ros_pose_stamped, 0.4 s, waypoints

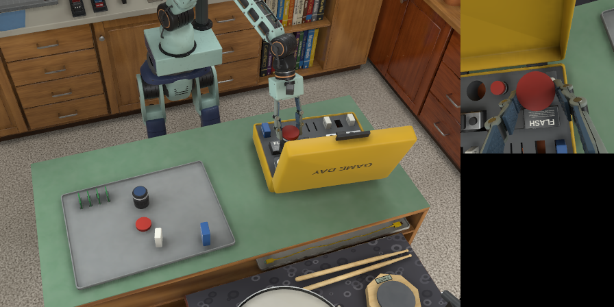R 637 214 1097, 41 0 -91, 1 -100 1, 57. Base. Camera 1693 -384 2294, -63 24 -74, 33 94 2
pose: {position: {x: 0.6368, y: 0.2142, z: 1.0968}, orientation: {x: 0.978, y: 0.005, z: 0.209, w: 0.002}}
gripper: {position: 0.0566}
base: {forward: 0.0000, left: 0.0000, turn_left: 0.000}

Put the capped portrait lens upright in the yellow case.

pose: {position: {x: 0.6739, y: 0.3626, z: 1.0885}, orientation: {x: 0.976, y: 0.049, z: 0.214, w: -0.010}}
gripper: {position: 0.0483}
base: {forward: 0.0000, left: -0.0002, turn_left: 0.000}
